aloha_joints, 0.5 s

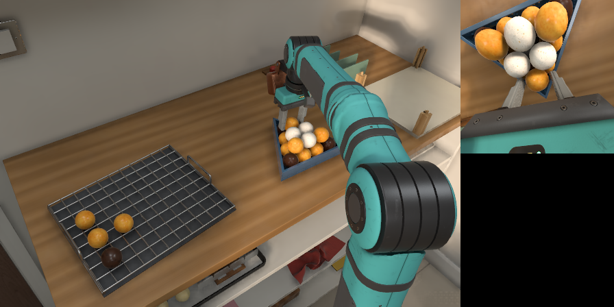R joints 26 4 98 0 78 -22, 632 -279 74, 1 0 -100, 7 100 0, 53. Camera -27 336 781, 62 -38 -69, -51 -86 2
[0.457, 0.068, 1.712, 0.005, 1.354, -0.383, 0.48]

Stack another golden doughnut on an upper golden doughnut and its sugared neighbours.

[0.359, 0.003, 1.653, -0.002, 1.484, -0.284, 0.48]
